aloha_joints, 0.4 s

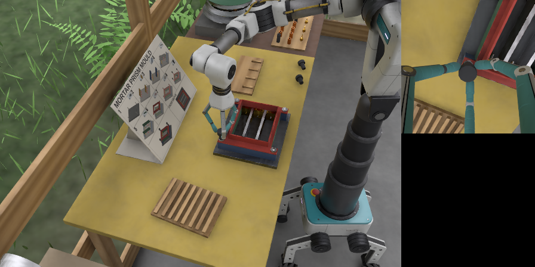R joints 72 14 -74 78 -111 97 85, 536 60 101, 1 0 -100, -90 43 -1, 29, tips 0 -22 198, 20 8 199, -15 13 199. Torso joints 450. Base. Camera 536 1020 1166, 5 -67 -74, -100 -3 -4
[1.249, 0.238, -1.296, 1.355, -1.936, 1.685, 1.491, 0.17, 0.000, -0.022, 0.198, 0.020, 0.008, 0.199, -0.015, 0.013, 0.199, 0.450, 0.000, 0.000, 0.000]

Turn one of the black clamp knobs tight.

[1.248, 0.239, -1.295, 1.355, -1.937, 1.685, 1.498, 0.25, 0.000, -0.030, 0.200, 0.026, 0.013, 0.199, -0.023, 0.015, 0.199, 0.450, 0.000, 0.000, 0.000]
